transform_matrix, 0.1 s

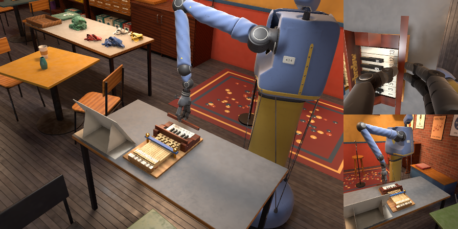R 201 -671 104, 19 -8 -98, -90 39 -21, 11, tips 0 -17 176, 15 17 178, -15 17 178. Base. Camera 1926 -308 1293, -81 -20 -55, -26 97 2
matrix: -0.399 -0.897 0.192 0.201 -0.917 0.392 -0.079 -0.671 -0.004 -0.207 -0.978 0.104; gripper: 0.011; thumb: 0.000 -0.017 0.176; index: 0.015 0.017 0.178; middle: -0.015 0.017 0.178
base: 0.000 0.000 0.000

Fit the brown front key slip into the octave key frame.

matrix: -0.399 -0.897 0.190 0.218 -0.917 0.392 -0.075 -0.649 -0.007 -0.204 -0.979 0.096; gripper: 0.000; thumb: 0.000 -0.008 0.173; index: 0.015 0.009 0.175; middle: -0.015 0.007 0.174
